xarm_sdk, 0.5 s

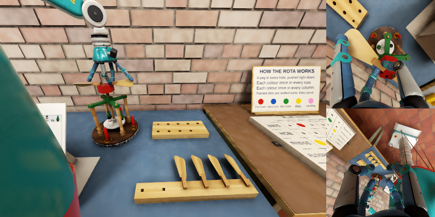R 299 -298 1256, 11 40 -91, -87 48 11, 40, tips 0 -26 123, 27 0 123, 0 27 123, -27 0 123. L 302 552 1053, 3 0 -100, -69 -72 -2, 8, tips 0 11 123, 87 0 116, 0 -10 124, -90 0 114. Base. Head 46 28. Camera 139 66 1166, 61 64 -47, 72 -70 0
right.set_servo_cartesian([299.1, -298.5, 1256.1, 173.0, 23.6, -121.7])
right.set_gripper_position(267)
right.move_thumb(0.0, -26.4, 123.4)
right.move_index(26.7, 0.0, 123.0)
right.move_middle(0.0, 26.7, 123.0)
right.move_ring(-26.8, 0.0, 122.9)
left.set_servo_cartesian([302.2, 552.0, 1052.9, -178.8, -1.2, -43.7])
left.set_gripper_position(54)
left.move_thumb(0.0, 11.0, 123.3)
left.move_index(87.1, 0.0, 116.0)
left.move_middle(0.0, -10.4, 124.2)
left.move_ring(-90.4, 0.0, 113.6)
base.move(0.0, 0.0, 0.0)
head.move(45.9, 27.9)

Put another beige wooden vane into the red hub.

right.set_gripper_position(268)
right.move_thumb(0.0, -26.5, 123.4)
right.move_index(27.2, 0.0, 122.9)
right.move_middle(0.0, 26.8, 122.9)
right.move_ring(-26.9, 0.0, 122.8)
left.set_servo_cartesian([302.3, 551.2, 1051.2, -178.8, -1.2, -43.7])
left.set_gripper_position(0)
left.move_thumb(0.0, 7.9, 121.7)
left.move_index(88.1, 0.0, 115.5)
left.move_middle(0.0, -5.4, 121.1)
left.move_ring(-89.4, 0.0, 114.1)
